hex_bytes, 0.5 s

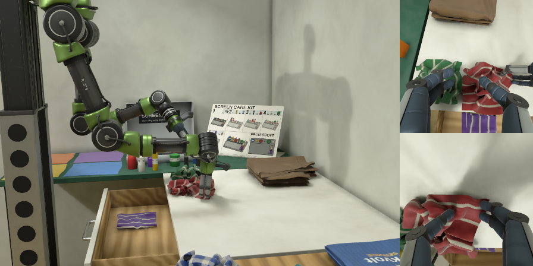R 13 500 1609, -8 97 24, -14 22 -96, 46, tips 0 -31 146, 12 33 147, -12 30 147. L -43 363 1779, 52 85 7, 14 0 -99, 45, tips 0 32 145, 12 -30 147, -12 -30 147. Base. Camera 1326, 0 17 99, 100 2 0

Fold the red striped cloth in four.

82684E7F48E896D97AE1C8008767DE8007957E78007AB7EC800800800800800800A44800800800800800800800800800800800800
